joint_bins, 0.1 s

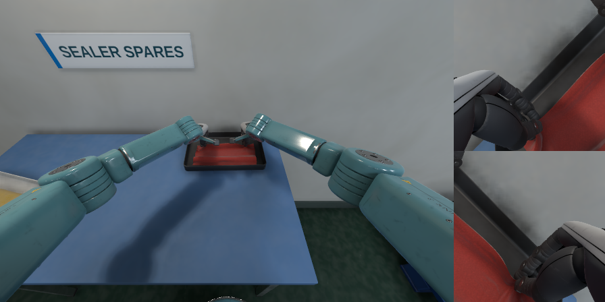R joints 75 8 -80 49 34 -47 52, 702 -78 835, 13 -1 -99, 99 9 13, 0, tips 15 37 123, 21 46 124, 5 45 124. L joints 71 13 -74 57 28 -51 52, 692 97 834, 13 0 -99, -99 6 -13, 0, tips 18 -46 121, 20 -59 124, 4 -43 123. Torso joints 290. Base. Head 0 46. Camera 156 0 1346, 70 0 -72, 0 -100 0

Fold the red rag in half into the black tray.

128 125 128 120 130 131 125 0 128 128 128 128 128 128 128 128 128 129 126 128 123 129 131 126 0 128 128 128 128 128 128 128 128 128 128 128 128 128 128 128
